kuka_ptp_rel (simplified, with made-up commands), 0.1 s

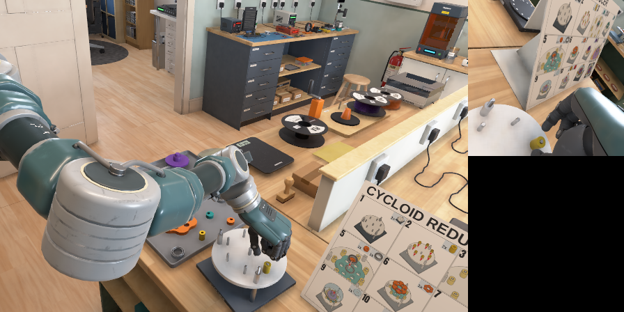R joints 93 91 -113 113 -140 72 -82, 424 -497 117, 2 -3 -100, 49 -87 3, 14, tips 15 26 124, 15 68 126, 7 43 73, -10 39 65, -22 39 60. Torso joints 774. Base. Camera -46 -775 659, 65 56 -51, 70 -70 12

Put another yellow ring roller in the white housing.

PTP_REL {A1 -0.41, A2 -3.53, A3 0.58, A4 -0.15, A5 0.73, A6 2.58, A7 3.21}
SET_ring({ring_x 0.0, ring_y 0.9, ring_z 0.8})
